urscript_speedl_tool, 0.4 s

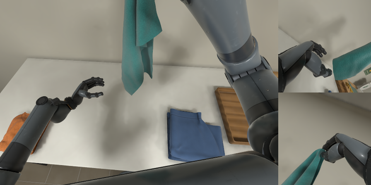R 15 37 418, -29 62 73, -22 -79 57, 0, tips 18 45 121, 25 62 126, 6 56 124, -13 51 121. L -187 527 385, 99 -1 13, 13 0 -99, 59, tips 17 -9 124, 27 -84 125, 6 -85 125, -16 -85 121. Base. Head -9 56. Camera 1609, 0 83 56, 100 0 0

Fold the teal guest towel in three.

speedl(in_tool([0.000, 0.000, 0.000, 0.00, 0.00, 0.00]), a=5) # right
rq_move(255) # right
set_thumb([0.000, 0.000, 0.000]) # right
set_index([0.000, 0.000, 0.000]) # right
set_middle([0.000, 0.000, 0.000]) # right
set_ring([0.000, 0.000, 0.000]) # right
speedl(in_tool([0.000, 0.000, 0.000, 0.00, 0.00, 0.00]), a=5) # left
rq_move(99) # left
set_thumb([0.000, 0.000, 0.000]) # left
set_index([0.000, 0.000, 0.000]) # left
set_middle([0.000, 0.000, 0.000]) # left
set_ring([0.000, 0.000, 0.000]) # left
set_base([0.000, 0.000, 0.000])
set_head([0.00, 0.00])
